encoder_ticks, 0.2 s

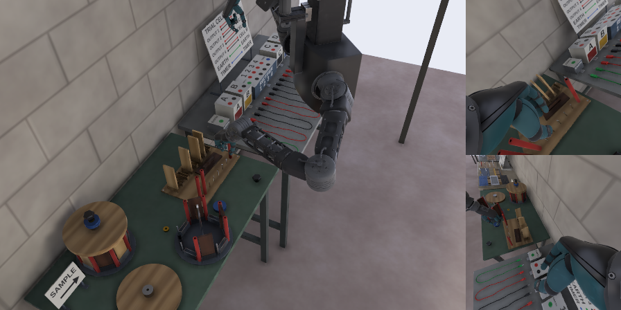R joints 75 100 -27 130 129 -102 48, 252 -320 496, -38 28 -88, 92 6 -38, 13, tips 15 27 125, 15 66 126, 6 43 74, -10 40 66. L joints 64 60 -74 124 74 -55 4, 444 122 196, 1 0 -100, -51 86 0, 26, tips 15 -26 124, 24 -67 125, 7 -67 125, -10 -40 66. Torso joints 386. Base. Camera 670 1364 1434, -14 -69 -71, -97 25 -6
2899,3191,1744,3527,3516,888,2598,13,15,27,125,15,66,126,6,43,74,-10,40,66,2781,2735,1209,3464,2888,1425,2088,26,15,-26,124,24,-67,125,7,-67,125,-10,-40,66,386,0,0,2048

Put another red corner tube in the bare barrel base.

2899,3190,1746,3526,3517,886,2599,13,15,27,125,15,66,125,6,43,73,-10,40,65,2801,2619,1189,3424,2952,1397,1964,25,15,-26,124,24,-67,125,7,-67,125,-10,-40,66,385,0,0,2048
